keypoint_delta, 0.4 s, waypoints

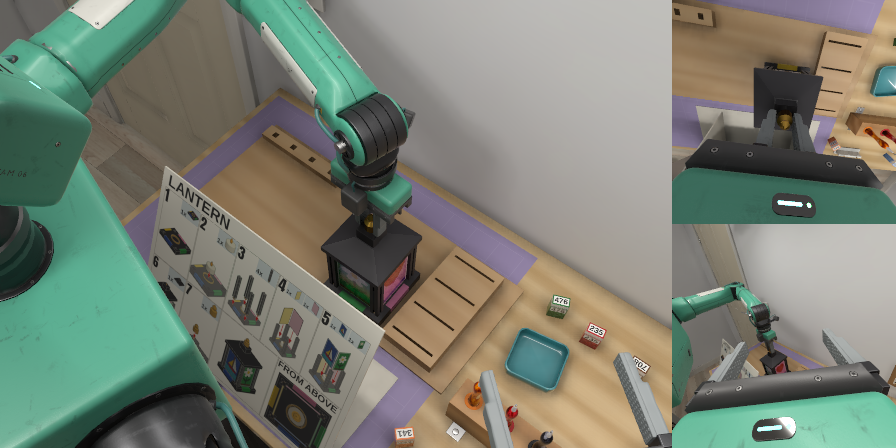R 167 562 196, -11 7 99, 99 -1 12, 110. L 13 827 536, 0 100 0, 73 0 -68, 24. Camera 1035, -4 84 54, 100 5 0

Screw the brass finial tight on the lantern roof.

R500500500500500500500500500 L501499499493501505504501494
